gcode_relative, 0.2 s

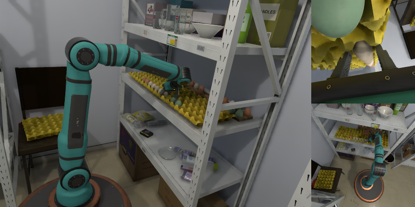R 386 -528 952, 68 19 -71, -27 96 0, 53. Base. Camera -827 -140 1410, 89 -24 -39, -22 -97 10

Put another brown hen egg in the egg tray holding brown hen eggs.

G91 G1 X-1.7 Y-5.6 Z23.0
